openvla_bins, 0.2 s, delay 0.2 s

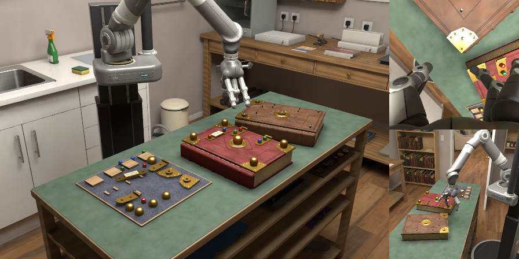R 155 -139 1745, 1 91 41, 29 39 -87, 89, tips 0 -64 176, 30 124 157, 0 48 178, -30 125 157. Base. Camera 1616, 0 -91 -42

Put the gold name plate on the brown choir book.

103 142 105 127 125 127 95 128 132 128 128 128 128 128 122 128 128 128 128 128 128 128
